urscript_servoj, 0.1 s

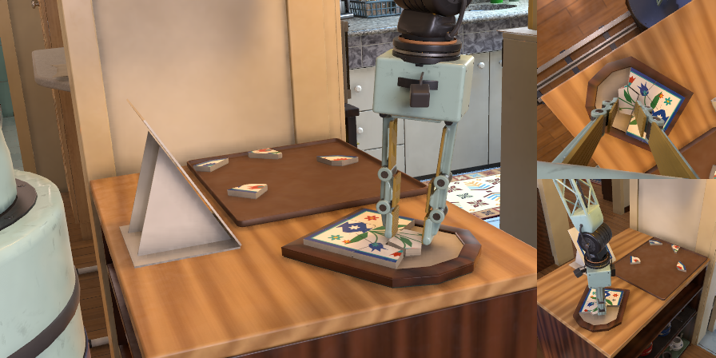R joints -32 53 111 17 19 -35, 613 407 50, -8 6 -99, -77 63 10, 40. Torso joints 180. Camera 151 -516 439, 26 92 -29, 95 -29 -7
servoj([-0.5624, 0.9221, 1.9305, 0.2978, 0.3388, -0.6039])
rq_move(197)
set_torso([0.180])

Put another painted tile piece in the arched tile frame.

servoj([-0.5654, 0.9230, 1.9333, 0.2971, 0.3342, -0.6008])
rq_move(219)
